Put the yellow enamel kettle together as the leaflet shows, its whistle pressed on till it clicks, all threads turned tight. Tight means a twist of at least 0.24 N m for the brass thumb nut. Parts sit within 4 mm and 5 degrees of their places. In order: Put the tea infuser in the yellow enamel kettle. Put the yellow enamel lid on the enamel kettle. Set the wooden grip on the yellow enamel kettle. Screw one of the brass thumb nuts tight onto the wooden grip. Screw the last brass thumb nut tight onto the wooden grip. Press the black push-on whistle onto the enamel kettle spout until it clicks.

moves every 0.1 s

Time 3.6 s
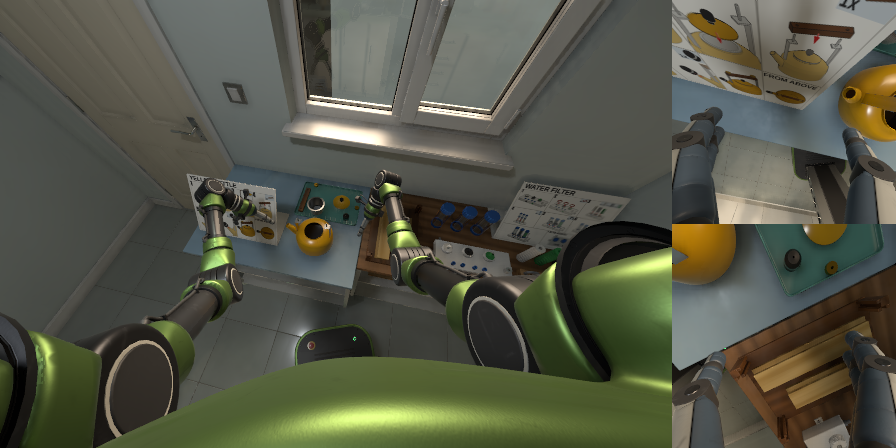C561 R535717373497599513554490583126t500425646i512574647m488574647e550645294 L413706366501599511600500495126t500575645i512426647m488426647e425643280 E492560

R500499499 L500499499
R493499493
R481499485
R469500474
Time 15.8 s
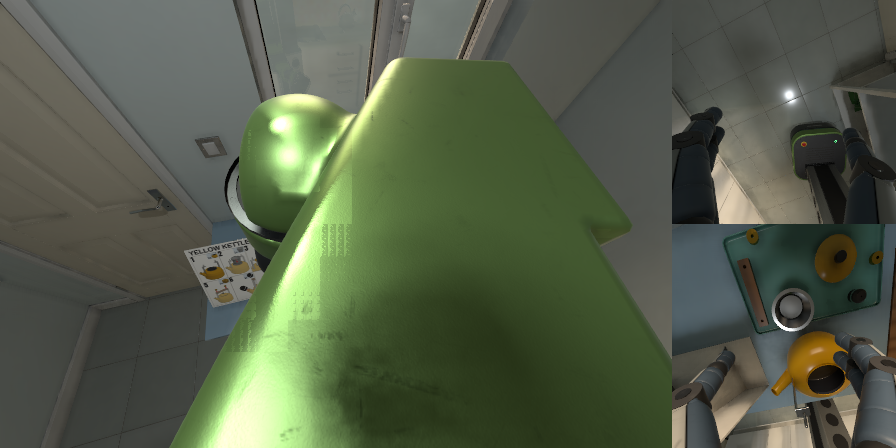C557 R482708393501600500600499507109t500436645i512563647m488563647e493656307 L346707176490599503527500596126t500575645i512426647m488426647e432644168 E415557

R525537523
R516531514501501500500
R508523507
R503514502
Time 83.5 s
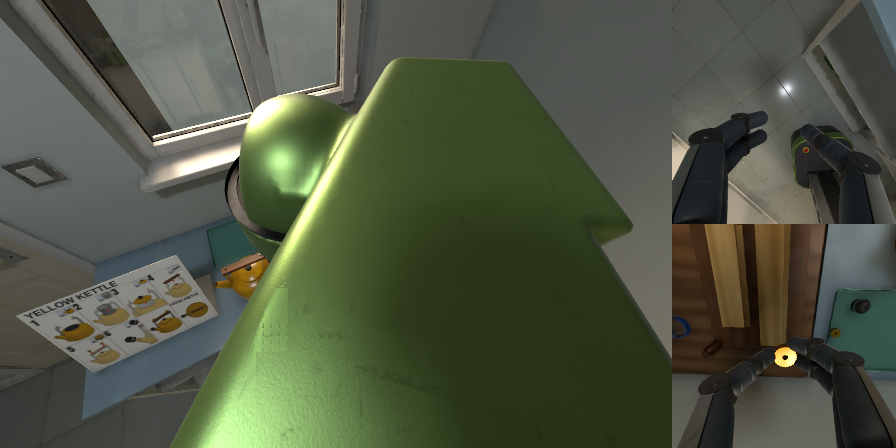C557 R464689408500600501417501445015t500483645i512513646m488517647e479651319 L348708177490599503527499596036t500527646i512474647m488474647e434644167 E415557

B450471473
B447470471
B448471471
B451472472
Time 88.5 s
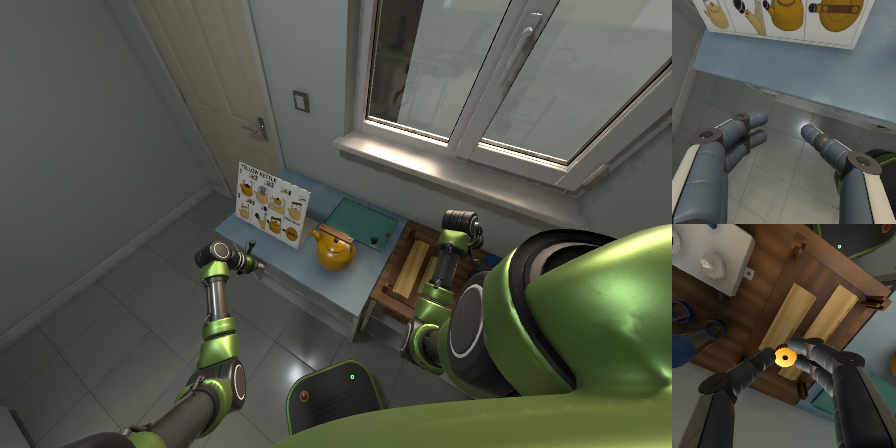C553 R604685346501600499400501490015t500483645i512513645m488517647e554658270 L417703354487584552590532470036t500527646i512474647m488474647e434656248 E482552

R451492513501478500500 L529494505512516509500
R450492513500478501500t500507498i500497499m500491497 L529494505512516509500
R450492513500478501500t500508497i500496499m500490497 L529494505513516509500
R450492513500479501500 L529495505513516509500
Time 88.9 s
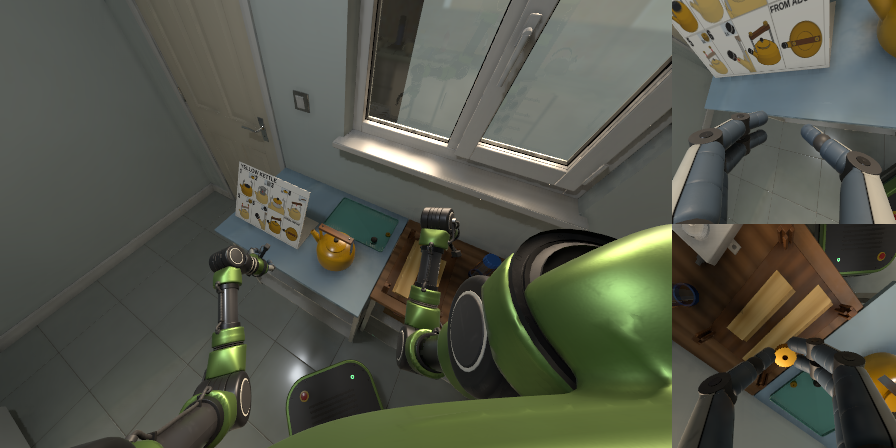C553 R586682351501600499407501463015t500483645i512513645m488517647e551659267 L427701357490574567578547460036t500527646i512474647m488474647e437657243 E482552

R451493513500479500500 L529495505513515509500
R451493513500478500500m500490496 L529494505513515509500
R451492513500478501500 L529494505513516509500
R451492513501478501500 L529494505513516509500
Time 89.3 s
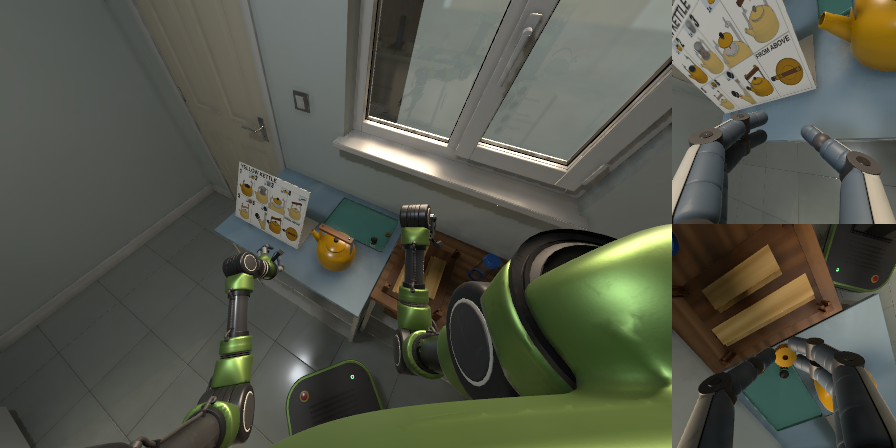C553 R571680356502600499418501442015t500483645i512513645m488517647e548659267 L437699359495563578565561455036t500527646i512474647m488474647e440658238 E482552

R450492513501479501500 L529494505513516509500
R450492513500479501500 L529495505513516509500
R450492513500478501500 L529495505513516509500
R451492513500478500500 L528495506512516509500
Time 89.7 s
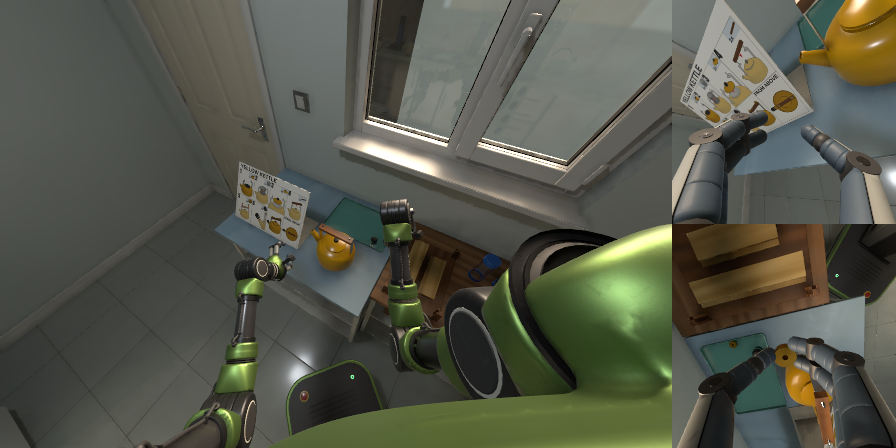C553 R550677362501600500439501420015t500483645i512513645m488517647e546659270 L449697362507548587546576455036t500527646i512474647m488474647e442659235 E482552

R451492513500478500500 L528495506512516509500
R451492513500479501500 L528494506513516509500
R451492513500479501500 L528494505513516509500
R451492513500479501500 L528494505513516509500
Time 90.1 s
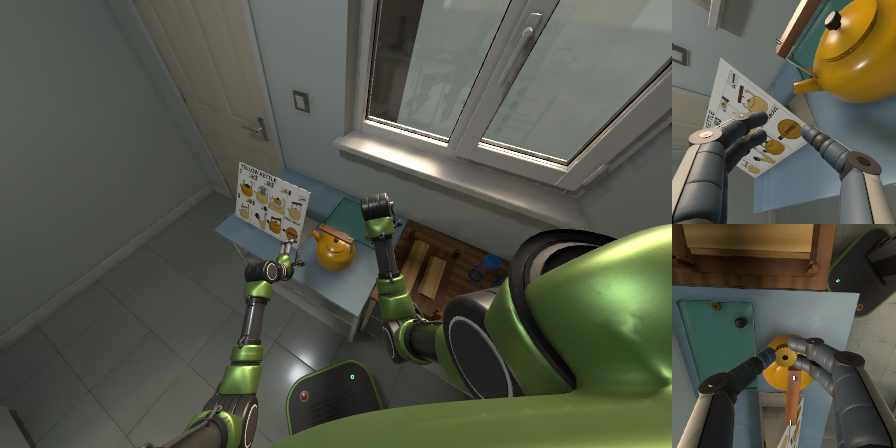C553 R533675367502600500463500407015t500483645i512513645m488517647e543658275 L460695364520535591528587460036t500527646i512474647m488474647e443659234 E482552

R451492513500478500500 L529494506513516509500
R452493513500478500500 L529494507513516509500
R456498512500480501500t500507498m500491497 L528494507513515509500
R462506509500483501500t500508497m500490496 L528495506512515510500
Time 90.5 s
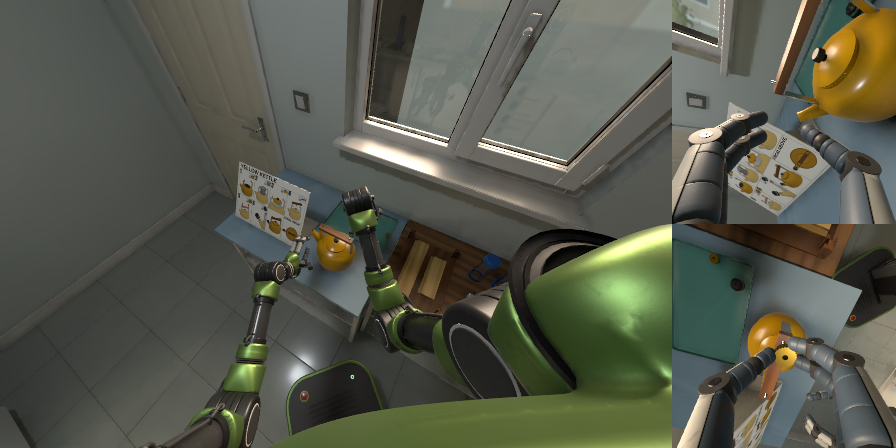C553 R516673372502600500488500401015t500483645i512513645m488517647e539656281 L470693367534524591511595471036t500527646i512474647m488474647e443659235 E482552

R472516506501488501500 L528494506512516510500
R482523503501492501500 L528495508512515509500
R492524501m500490497 L528499513511513507500
R497521500t500507498i500497499m500491497 L527505518508510506500
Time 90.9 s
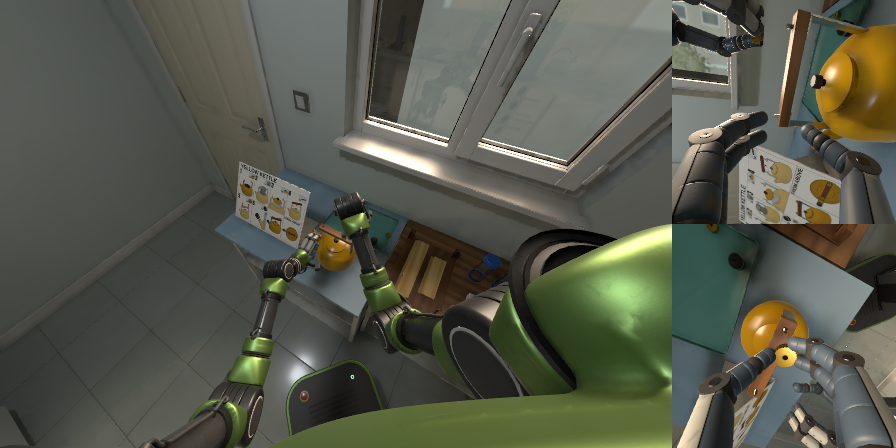C553 R510681374501600500498500400015t500483645i512513645m488517646e538656281 L481692371548516586496599484036t500527646i512474647m488474647e444658239 E482552

R499513499t500506498m500492497 L525508524505507504500
Rt500505498i500498499 L523510527503504502500
L519507527
Rm500492498 L516504523
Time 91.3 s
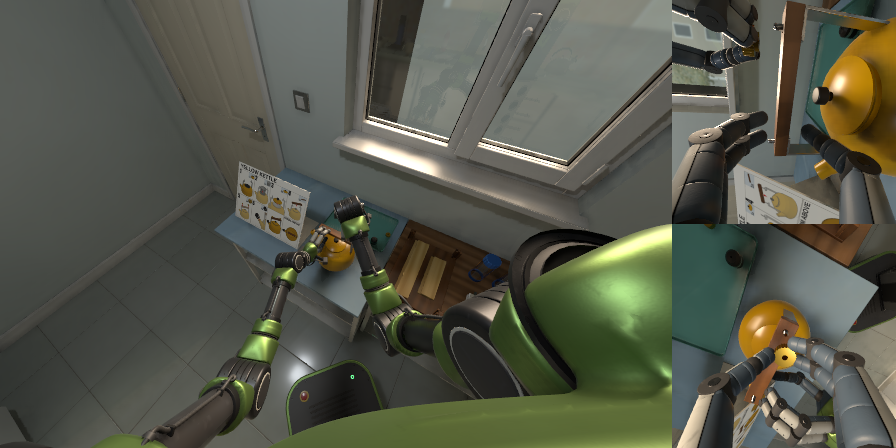C553 R510684373501600500498500400015t500482645i512513645m488517646e538656279 L488695379552514584493599488036t500527646i512474647m488474647e447655250 E482552

L511500517
L507500510
L504499505
R500499499
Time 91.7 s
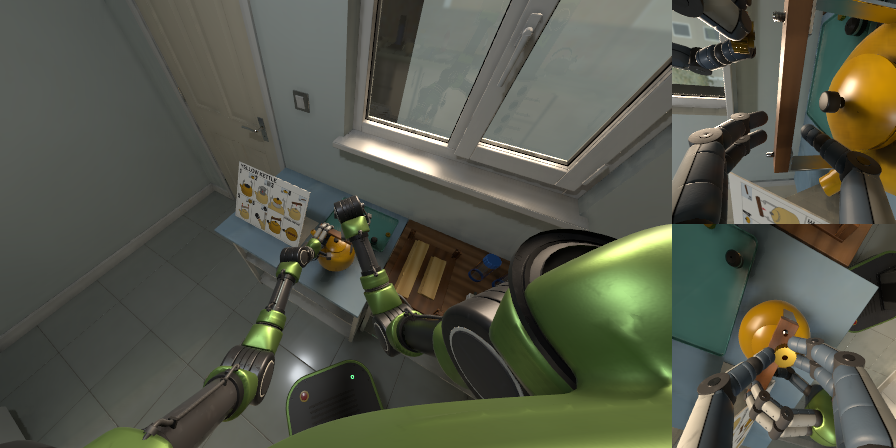C553 R510684373501600500498500400015t500483645i512513645m488517647e538656279 L492695385552514584493599488036t500527646i512474647m488474647e449653256 E482552

hold
hold
Lt500496500i500505500m500505500
Lt500488500i500512500m500512500
Lt500492498i500506498m500506498
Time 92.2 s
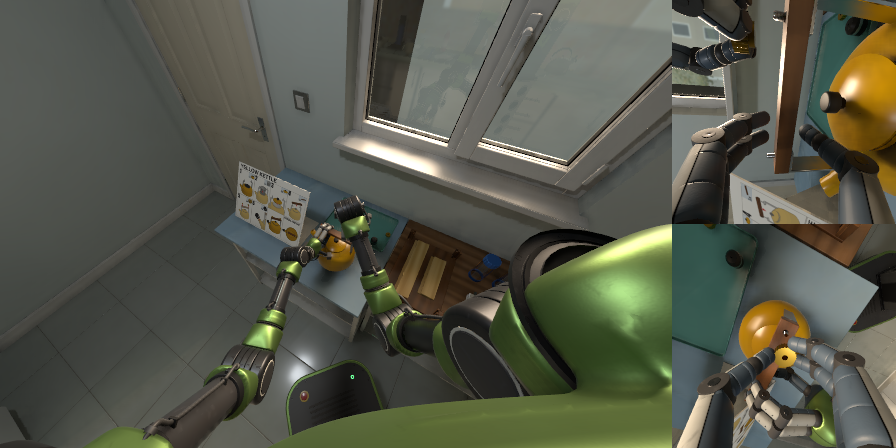C553 R510684373501600500498500400015t500483645i512513645m488517647e538656279 L492695385552514584493599488032t500525646i512476647m488476647e449653256 E482552

Lt500498500i500503500m500503500
Lt500498500i500502500m500502500
Lt500487496i500510497m500510497
Lt500498500i500503500m500503500
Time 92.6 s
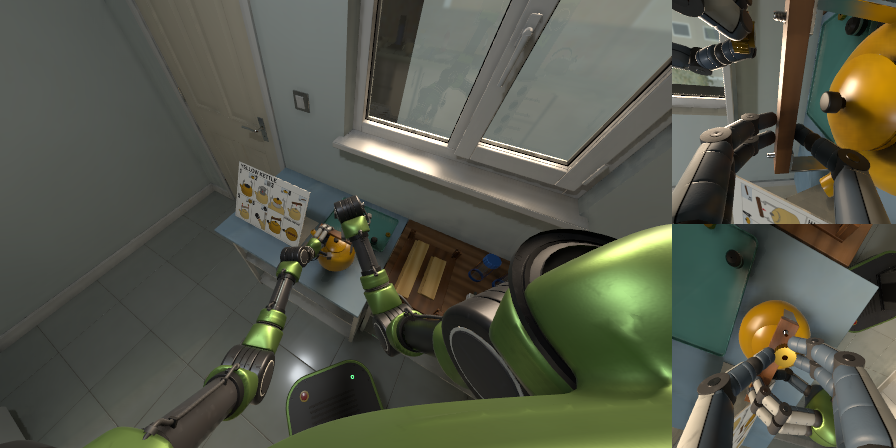C553 R510684373501600500498500400015t500483645i512513645m488517647e538656279 L492695385552514584493599488013t500515644i512485646m488485646e449653256 E482552

Lt500496499i500504499m500504499
L499501499t500489495i500510496m500510496
L499504499t500481490i500516493m500516493
L499507498t500483492i500515494m500515494
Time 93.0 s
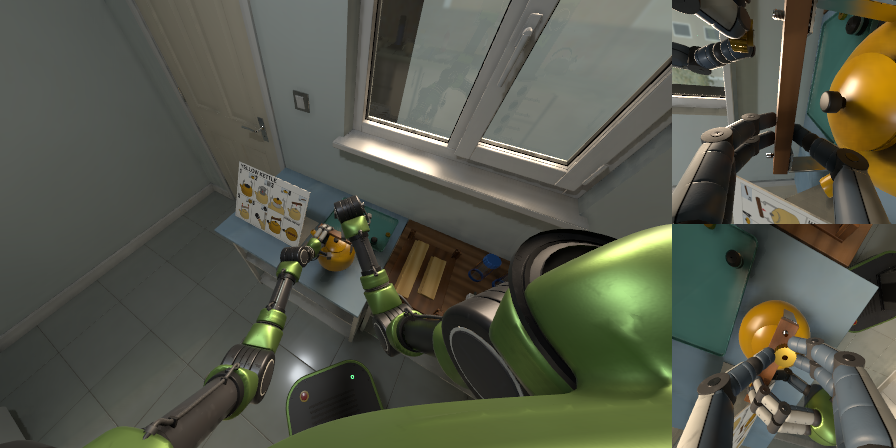C553 R510684373501600500498500400015t500483645i512513645m488517647e538656279 L492695385552513585493599489011t500513643i512485646m488485646e449653256 E482552

L499509498i500516494m500516494
Lt500484493i500518493m500518493
L499508498i500519492m500519492
Lt500486493
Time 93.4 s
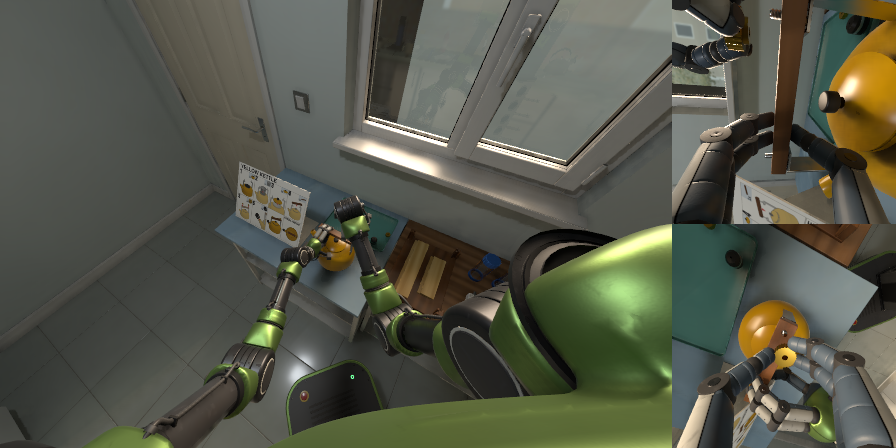C553 R510684374501600501498501400015t500483645i512513645m488517647e538656280 L492696386552512585493599490011t500511643i512484646m488484646e449653258 E482552

L500508498t500487494
hold
Lt500488495i500519493m500519493
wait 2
R501500500 Lt500489495i500518493m500518493
R503500500 Lt500490496
R505501499 Lt500491496
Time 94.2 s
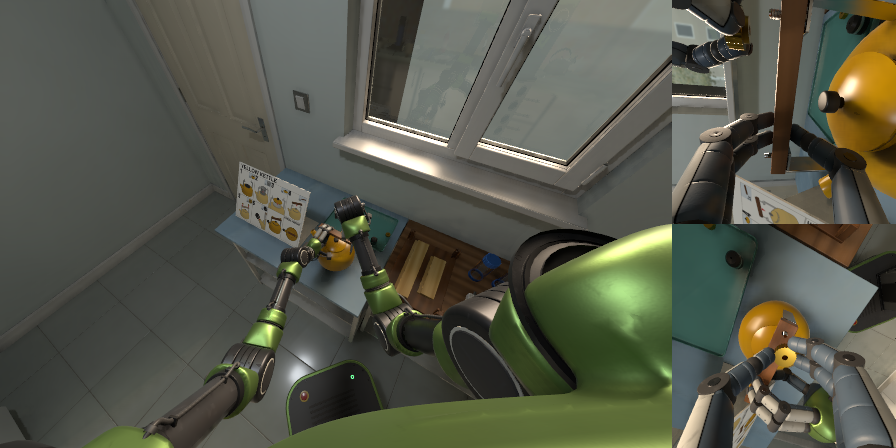C553 R510684374501600501498501400015t500483645i512513645m488517647e538656280 L492696386552512585494599490011t500511643i512483646m488483646e449653258 E482552

R506502499
R507502499 L500508498
R507502499
R506502499 Lt500492496i500517493m500517493
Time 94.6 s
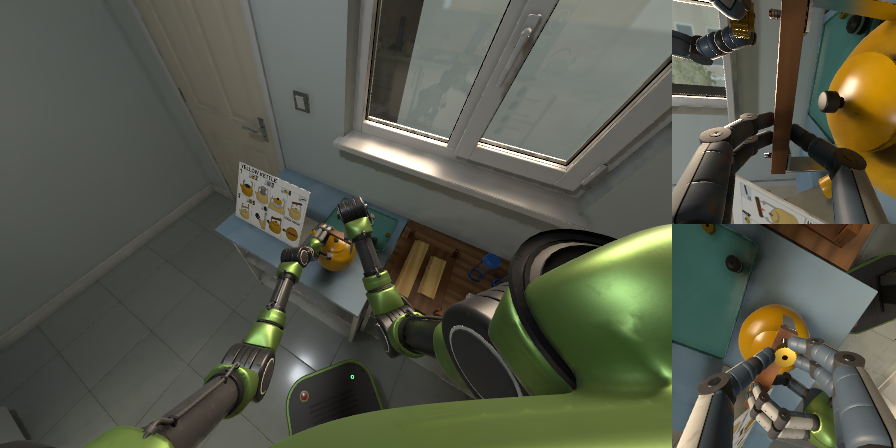C553 R513685374501600501498501400015t500483645i512513645m488517647e539657279 L492696386552512585494599490011t500511643i512483646m488483646e449653258 E482552

R505502499 Lt500492497
R504502499
R503503500 Lt500491496i500518493m500518493
R501504500 Lt500490496i500519493m500519493
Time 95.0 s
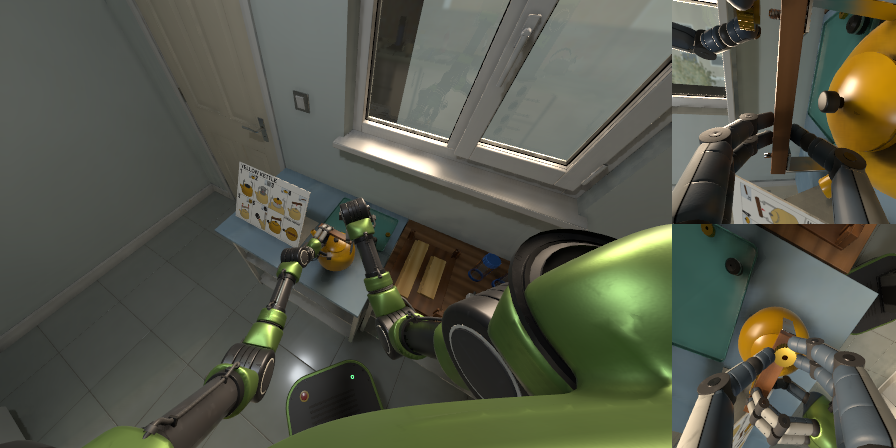C553 R514685373501600501498501400015t500483645i512513645m488517647e540657279 L492696386552512585494599490011t500511643i512483646m488483646e449653258 E482552

R500505500
R500505500 Lt500491496
R500505500
R500505500 Li500518493m500518493
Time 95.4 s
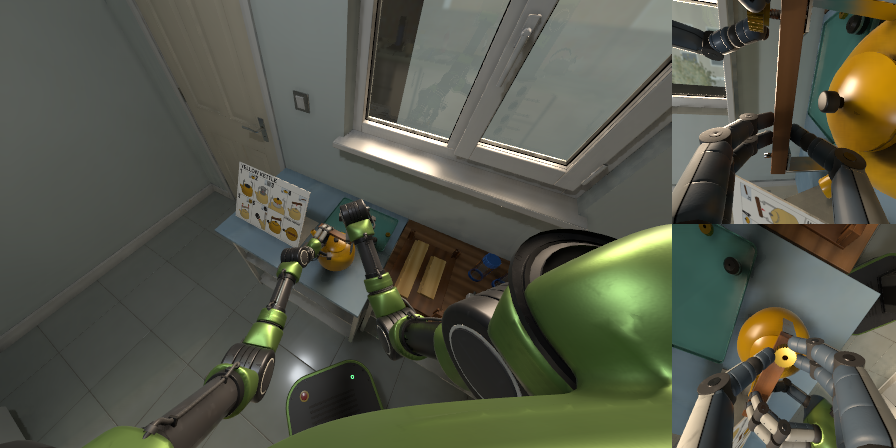C553 R514687374501600500498501400015t500483645i512513645m488517647e540657278 L492696386552512585494599490011t500511643i512483646m488483646e449653258 E482552

R500505500 Lt500492497
R500504500
hold
R500500500t500507498i500497499m500491496
Rm500490496
hold
R501500500m500491497
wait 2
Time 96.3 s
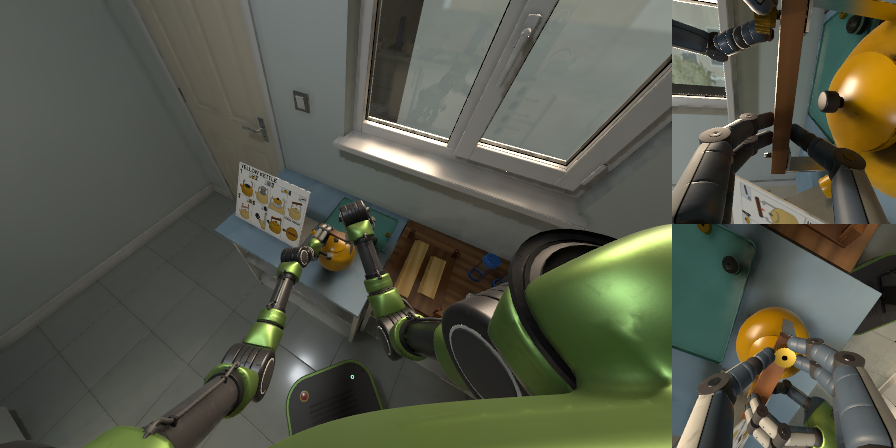C553 R514688374501600500498500400015t500483645i512512645m488517646e540657278 L492696386552512585494599490011t500511643i512483646m488483646e449653258 E482552

R501500499500523500500t500509498i500496499m500490497
R501501498500546500500 Lt500493497
R501501498500561500500t500509497i500497499
R500501499500565500500
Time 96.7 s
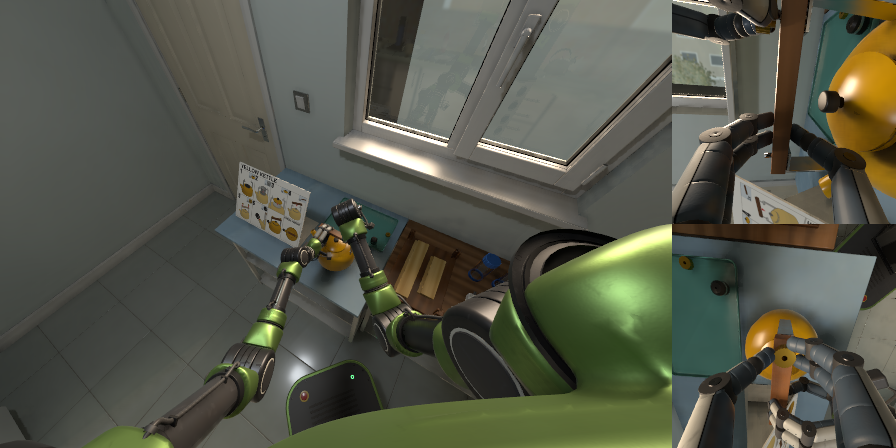C553 R514688373500600500455500411014t500483646i512512645m488516646e537656281 L492696386552512585493599490011t500511643i512483646m488483646e449653258 E482552

R500501499500566499500
R500500499500561499500t500506498i500498499m500492497
R501500501500535499500t500502499i500499499m500497499
R501501503500504499500t500499500i500501500m500501500
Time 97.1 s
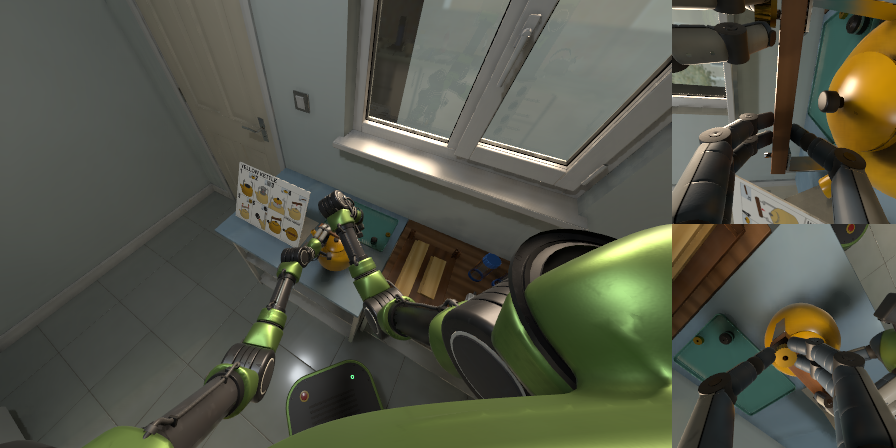C553 R514688373500600500409500458015t500483645i512512645m488517647e532652290 L492696386552512585494599490011t500511643i512483646m488483646e449653258 E482552

R501501503499474500500t500497500i500502500m500501500
R500501502500455500500t500496500i500502500m500502500 Lt500494498
R500500502500444500500t500495500i500503500m500503500
R500500501501441500500t500500501i500502501m500499500
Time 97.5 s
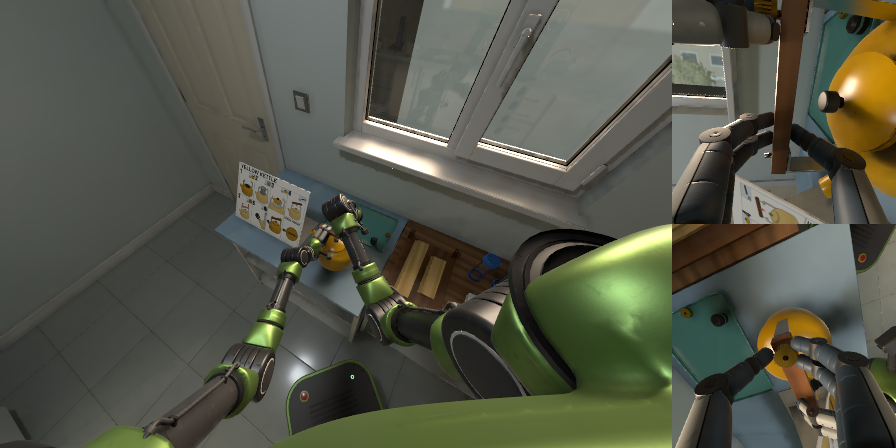C553 R514689373501600499433500426022t500479645i512516645m488520647e535655285 L492696386552512585494599490011t500512644i512483646m488483646e449653258 E482552

R499499501501441500500t500505499i500499500m500496499 Li500517493m500517493
R499499501501445500500t500509497i500496499m500493498
R499499502502462501500t500503500i500499501m500497500 Lt500495498
R499499501502481501500t500502499i500500501 Li500517494
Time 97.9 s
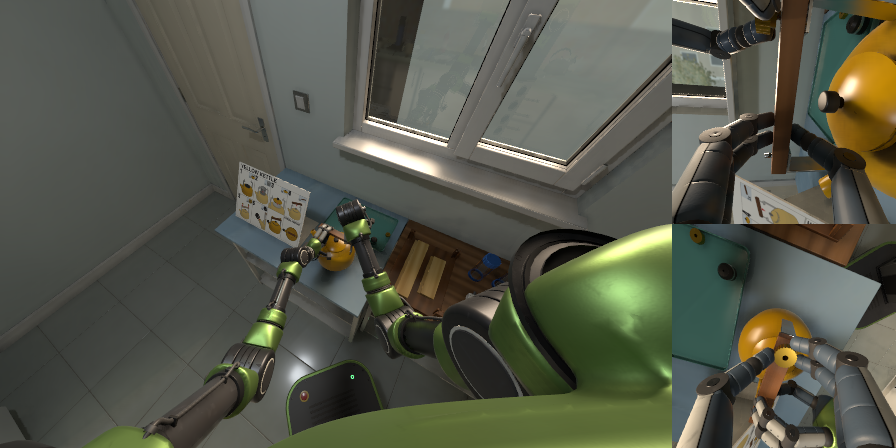C553 R513689374501600500492500400017t500482645i512515646m488518646e539657279 L492696386552512585493599490011t500512644i512483646m488483646e449653258 E482552

Rt500505498i500498499m500495498
Rt500508497i500494497m500492497 Lt500494498
Rt500507498i500495498m500494498
Rt500505498i500497499 Li500517493
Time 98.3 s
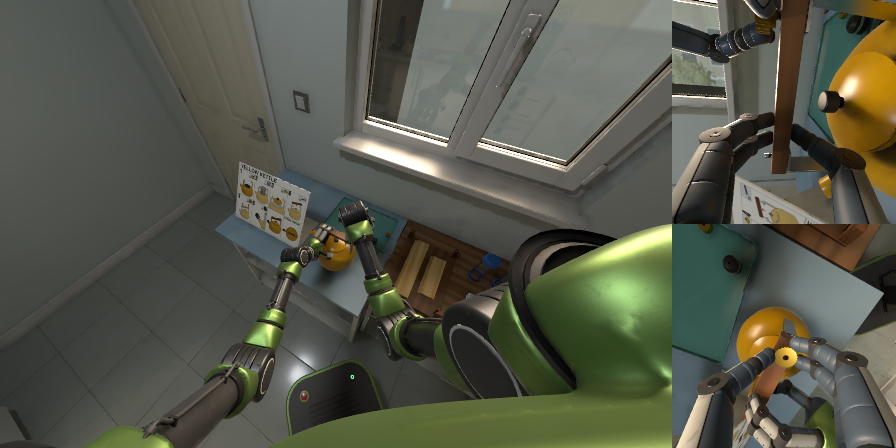C553 R513689374501600501497501400016t500483645i512515645m488517646e540657278 L492696386552512585493599490011t500512644i512483646m488483646e449653258 E482552

Rt500505499m500495499
R500500501
Lt500495498
hold
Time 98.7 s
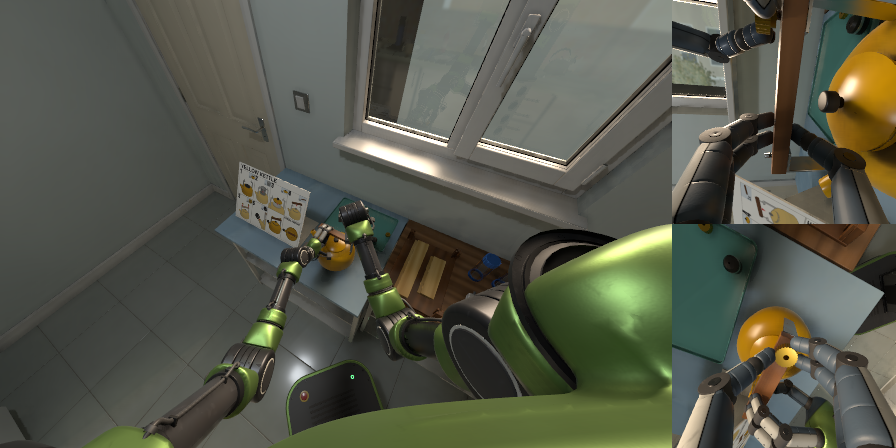C553 R513689374501600501497501400016t500483645i512516646m488518647e540657278 L492696386552512585493599490011t500512644i512483646m488483646e449653258 E482552

hold
R499500501499522500500
R499500500499545500500
R499499500500561500500t500505498i500496499m500493498 Lt500494498
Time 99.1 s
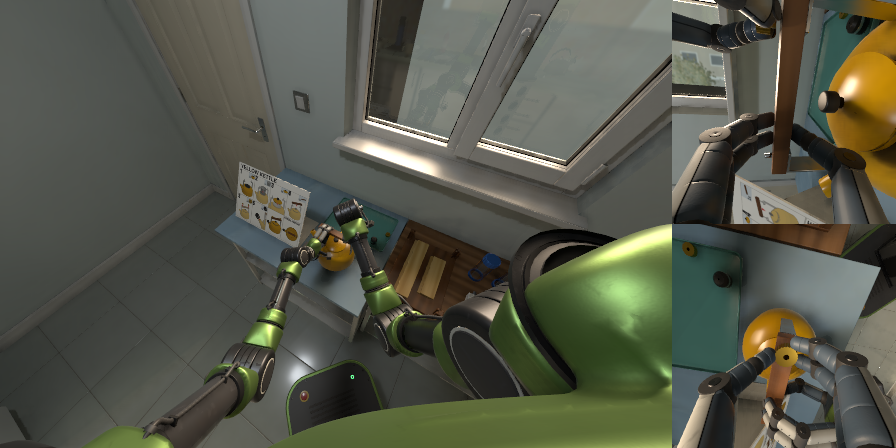C553 R513689374501600500465500406016t500483645i512515646m488518647e538657280 L492696386552512585493599490011t500512644i512484646m488484646e449653258 E482552

R500499500500565500500t500506497i500495498m500492497
R500500501500566499500
R500499501500559499500t500505499i500496499m500494498
R500499501501522499500t500502500i500499500m500498500
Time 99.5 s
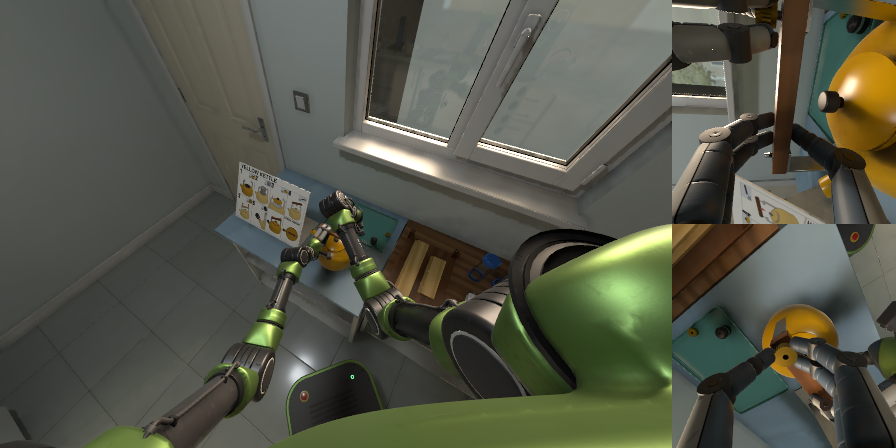C553 R513689374500600500411500455016t500483645i512515646m488517647e533653289 L492696386552512585494599490012t500512644i512483646m488484646e449653258 E482552

R500499501500478499500t500499500i500501500m500501500 L500508497
R499499500500448499500t500498500i500503500m500503500 Lt500495498i500516494
R499499500500437500500t500501500i500501501m500499500
R499500500501435500500t500505499i500497500m500495499 Lm500516494
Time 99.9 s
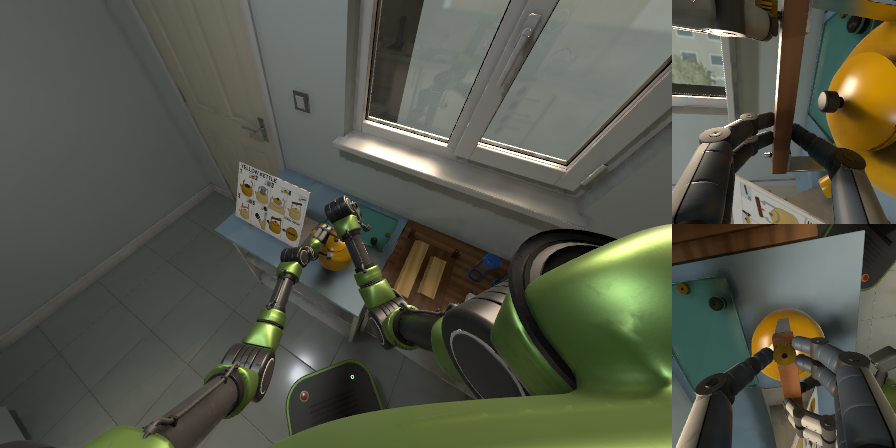C553 R513688374501600499443500418020t500480645i512517646m488519647e536655284 L492696386552512585494599490012t500512644i512484646m488484646e449653258 E482552

R500500501501442500500t500509498i500494499m500492498 L500509497
R500500500501480500500t500509497i500494498m500493498
R501500500501523501500i500494498
R501500499500553501500i500495498
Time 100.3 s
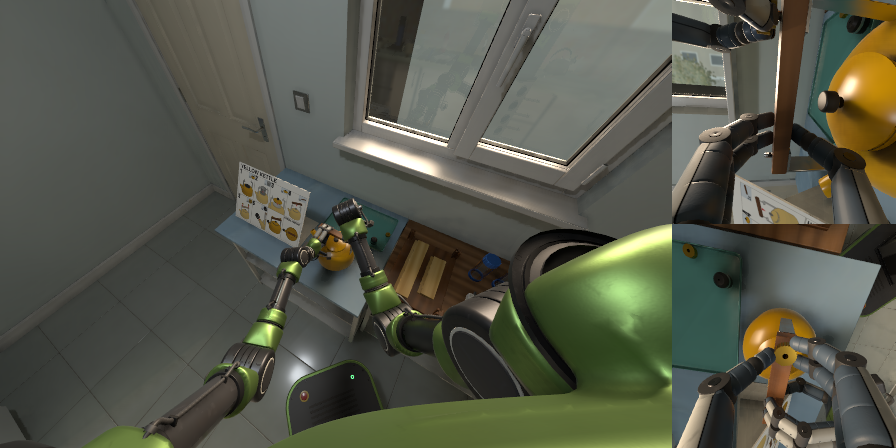C553 R513689374500600500465500407015t500483645i512515646m488516646e538656280 L492696386552512585494599490012t500512644i512483646m488483646e449653258 E482552

R501500499500563500500t500506498i500496499
R501500499500566499500i500497499m500496498 Lt500491495i500512496m500512496
R501499499500559499500t500504499i500498500m500497499
R500499500500521499500t500501500i500499500m500499500 Li500513496m500513496
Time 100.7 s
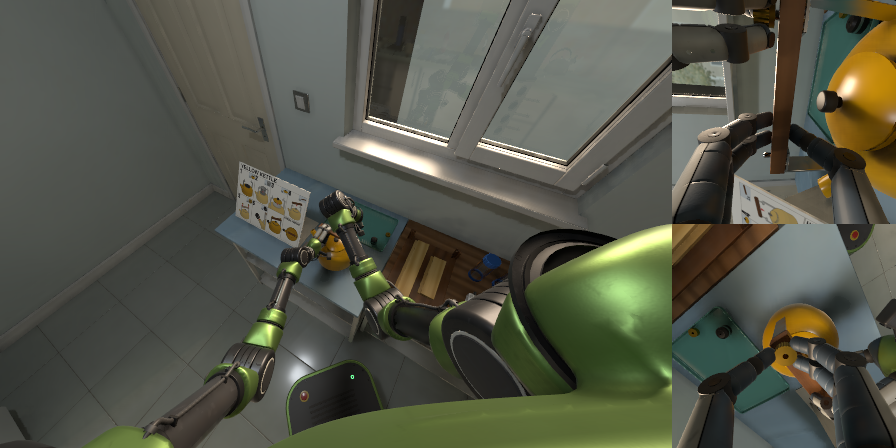C553 R514688374500600500410500456016t500483645i512515646m488516646e533653289 L492696386552512585494599490012t500510642i512481646m488482646e449653257 E482552

R500500500500477499500t500499500i500501500m500501500 Lt500490495i500518494m500518494
R499500500500447500500t500498500i500502500m500502500 Lt500488494i500521492m500521492
R500500500500437500500t500501500i500500501m500499500 Lt500487494i500522492m500522492
R500499500501434500500t500501500i500499500m500499500 Lt500488494
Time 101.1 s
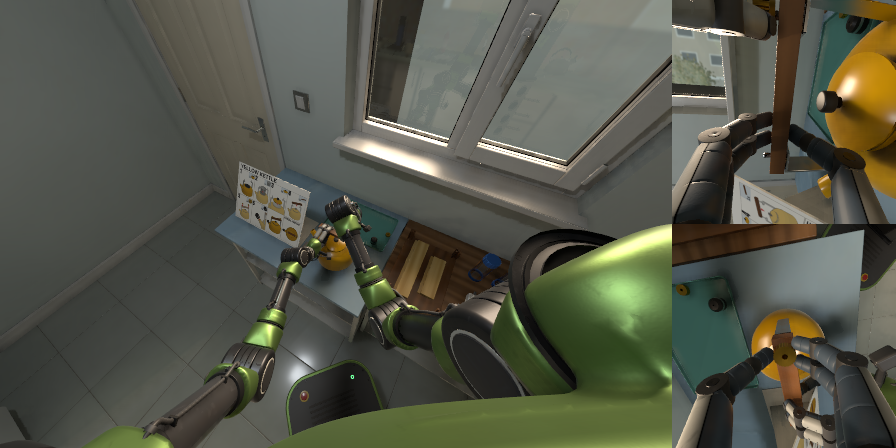C553 R513689374501600499443499418019t500481645i512517647m488517646e536655284 L492696386552512585494599490011t500510642i512482646m488482646e449653258 E482552

R499499501502441500500t500505499i500497499m500497499 L500508497
R499499501502480500500t500508497i500494498m500495498 Li500521492m500521492
R500499500501523500500t500508497i500494498m500494498 L500509496t500489495
R500500499500552501500
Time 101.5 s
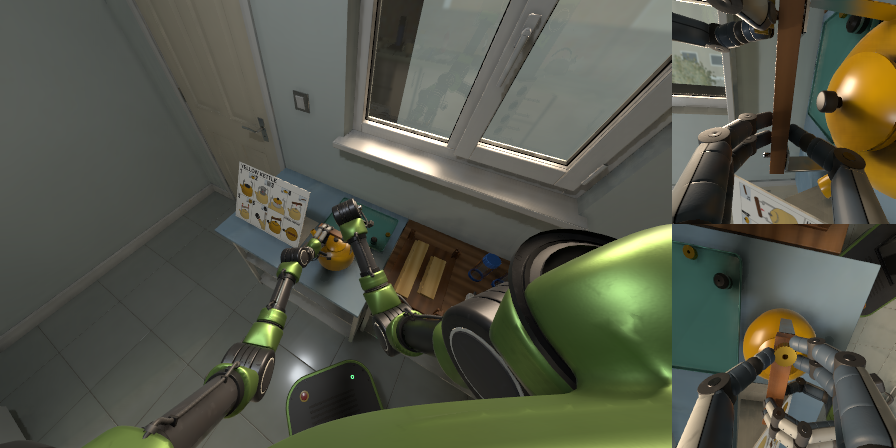C553 R513689374501600500464500407015t500483645i512514646m488516646e538656280 L492696386552512585494599490011t500510642i512482646m488482646e449653258 E482552

R500499499500563500500i500496499
R501499499500566500500
R501499500501559499500t500505498i500498499m500496499 Lt500490495m500520492
R500499500500521499500t500502500i500499500m500499500
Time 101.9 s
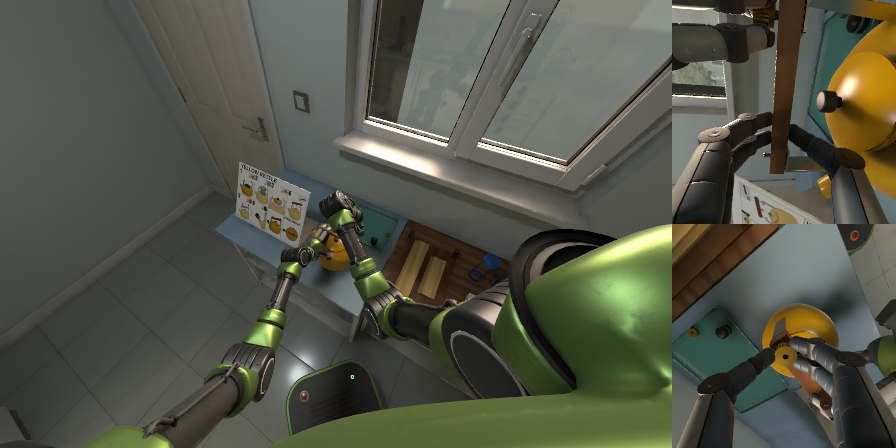C553 R514689374500600500411500455015t500483645i512515646m488516646e533653289 L492696386552512585494599490011t500510642i512482646m488482646e449653257 E482552

R500499500500477499500t500499500i500501500m500501500
R500499500500448500500t500497500i500502500m500502500
R500500500500437500500t500501500i500501500m500500501
R500500500501435500500t500501500i500499500m500499500 Lt500491496
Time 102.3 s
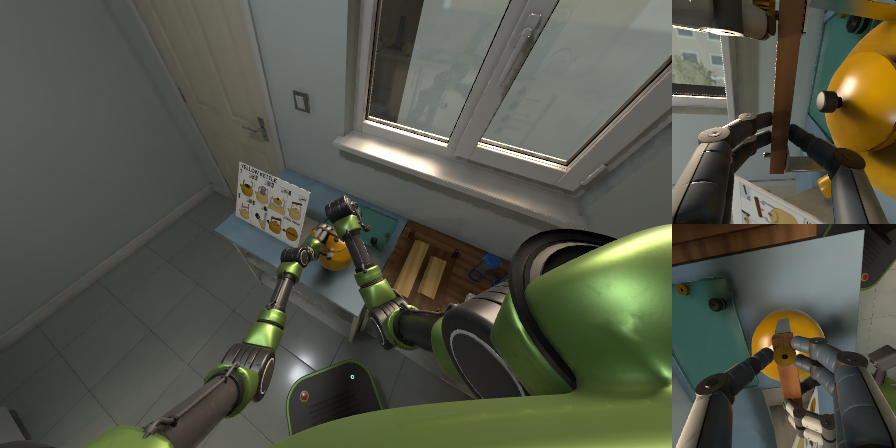C553 R513689374501600499451499413019t500481645i512516646m488517647e536655283 L492696386552512585494599490011t500510642i512482646m488482646e449653258 E482552

R499499501501441500500t500505499i500496499m500497499
R499499501502480500500t500508497i500494498m500495498
R500499500501523500500t500509497i500494498m500494498
R500500500501552500500t500507497
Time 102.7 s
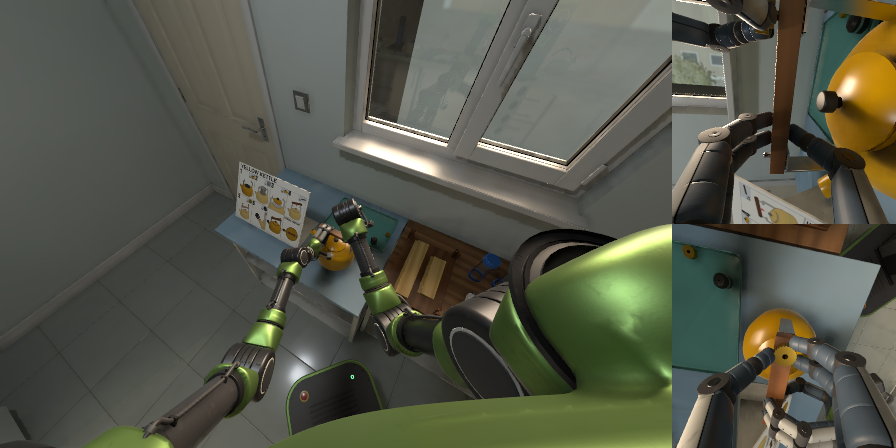C553 R513689374501600500464500407015t500483645i512514646m488516646e538656280 L492696386552512585494599490011t500510642i512482646m488482646e449653258 E482552

R500499500500563500500t500507498
R501499499500566500500
R501499499500559500500t500505499i500496499m500496499
R501499500500521499500t500502500i500499500m500499500
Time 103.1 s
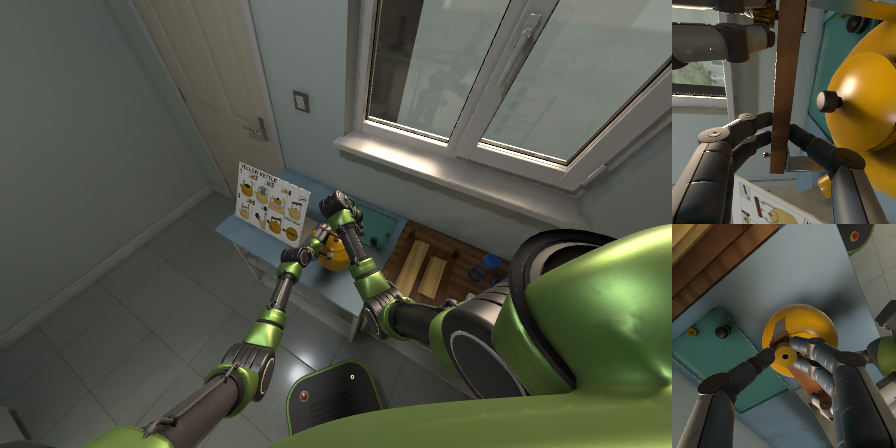C553 R513689374500600500411500455015t500483645i512515646m488516646e533653289 L492696386552512585494599490011t500510642i512482646m488482646e449653258 E482552

R500499500500478499500t500499500i500501500m500501500 Lt500492497
R499499500500448499500t500498500i500502500m500502500 Lt500489495i500518494m500518494
R500500500501437500500t500502499i500498499m500498499 Lt500489494
R500500501501435500500
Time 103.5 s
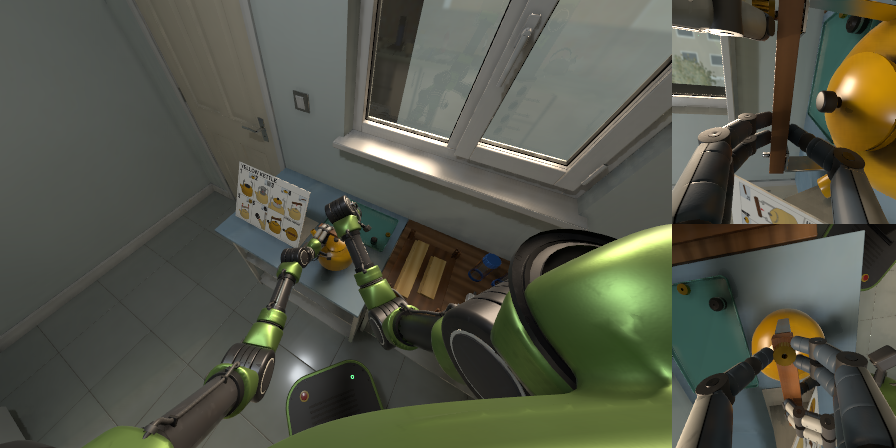C553 R513688374501600499443500418019t500481645i512516646m488517646e536655283 L492696386552512585494599490011t500509642i512481647m488481647e449653258 E482552

R500500501501442500500t500503499i500499500m500498500 L500508497t500490495
R499499501501480500500t500506498i500496499m500497499 Lt500491496i500518494m500518494
R500499500501523500500t500509497i500493498m500494498 L500509497
R500500499501552501500t500506498i500495498m500496498
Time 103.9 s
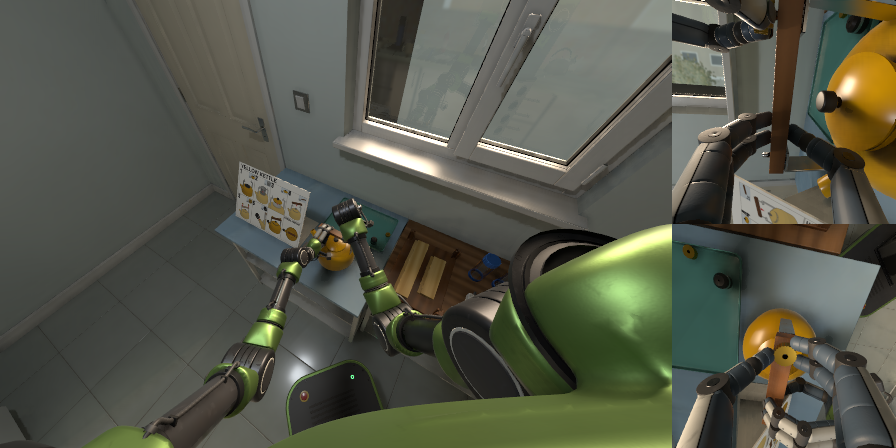C553 R513688374501600500465500406017t500482645i512515646m488516646e538656280 L491696386552512585494599490011t500509642i512481647m488481647e449653258 E482552

R500500500501563500500
R501500500500566500500t500507498m500495499 Lt500492496i500517494m500517494
R501499500500560499500t500505498m500496499
R501499500500522499500t500502500i500499500m500498500 Lt500493496
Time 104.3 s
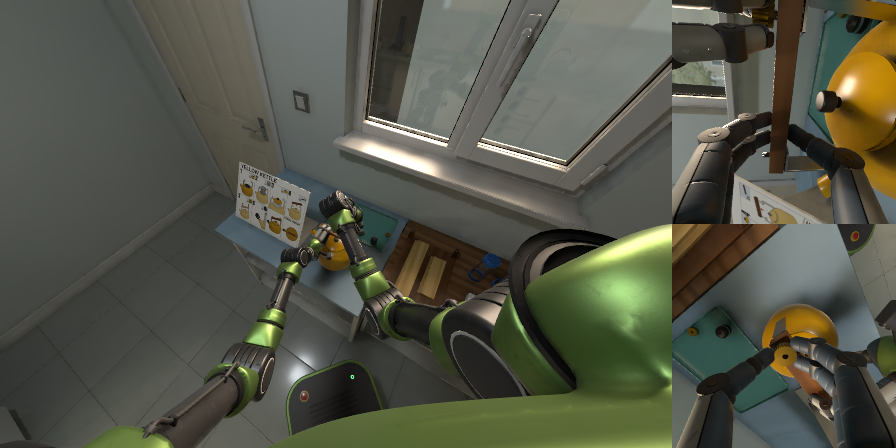C553 R513689374500600500411500455017t500482645i512515646m488517646e533653289 L492697386552512585494599490011t500509642i512481647m488481647e449653258 E482552

R500499500500478499500t500499500i500501500m500501500
R500499500500448500500t500497500i500502500m500502500 Lt500492496
R500500500500437500500t500501500i500499500m500499500 Lt500491496i500518494
R500500501501435500500t500505499i500496499m500496499 Lt500490495m500519493
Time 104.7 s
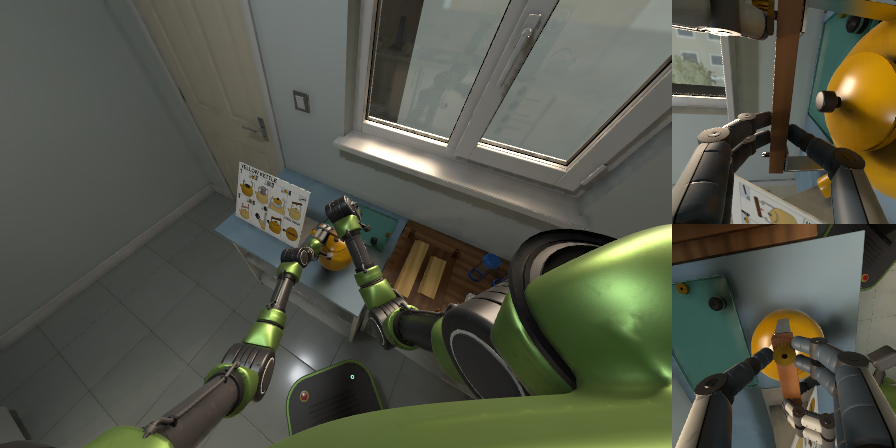C553 R513688374501600499452500412019t500481645i512516646m488517646e536655284 L492697386552512585494599490011t500509642i512481647m488481647e449653258 E482552

R499500501501442500500t500509497i500494498m500493498 Li500519493
R500499501501480500500t500509497i500494498
R500499500501523500500t500507498i500496499
R500500499501553500500t500505499m500495499
